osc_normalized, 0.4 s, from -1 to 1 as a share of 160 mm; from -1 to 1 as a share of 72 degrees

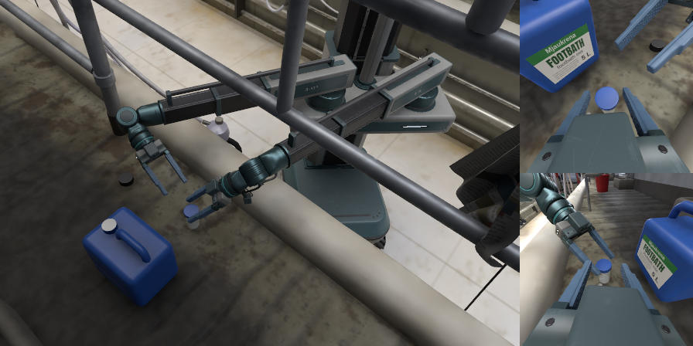R 432 -690 143, 72 56 -41, 58 -81 -9, 56. L 480 -643 87, 6 -76 -65, -100 -8 0, 62. Camera 1135 -541 1102, -61 9 -79, 7 100 6

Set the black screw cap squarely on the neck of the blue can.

[-0.002, 0.000, 0.044, 0.000, 0.000, 0.000, -0.39, 0.000, 0.001, 0.043, 0.000, 0.000, 0.000, -0.54]
